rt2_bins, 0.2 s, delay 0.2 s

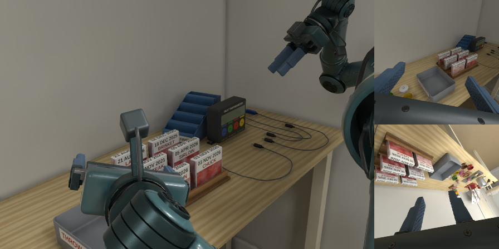R 358 -86 369, 45 58 -68, -70 70 13, 44. L 365 466 358, 73 -65 -22, -68 -67 -28, 110. Base. Camera 35 808 620, 51 -77 -39, -84 -54 -3

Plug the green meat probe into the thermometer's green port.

0 142 98 109 103 129 114 193 128 128 128 128 128 128 0 128 128 128
